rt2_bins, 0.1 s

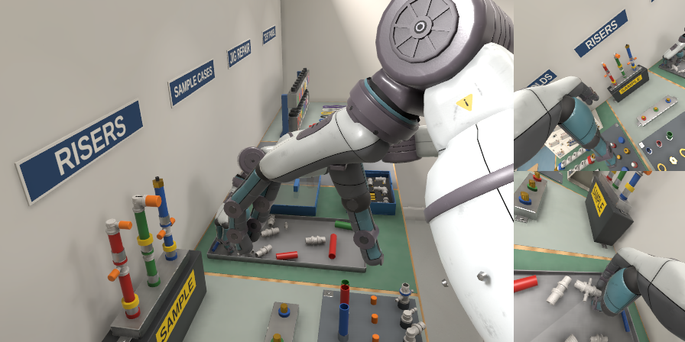R 924 -111 26, -2 -6 -100, 44 90 -6, 13, tips 21 35 153, 23 81 155, 9 55 93. L 584 419 445, 0 0 -100, -100 0 0, 119, tips 22 14 152, 30 -130 154, 6 -130 154. Base. Camera 494 798 714, 33 -85 -41, -94 -33 -6

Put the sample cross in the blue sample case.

0 128 128 128 128 128 128 227 128 128 128 128 128 128 128 128 128 128 128 128 128 128 128 0 128 128 128 128 128 128 128 128 128 128 128 128
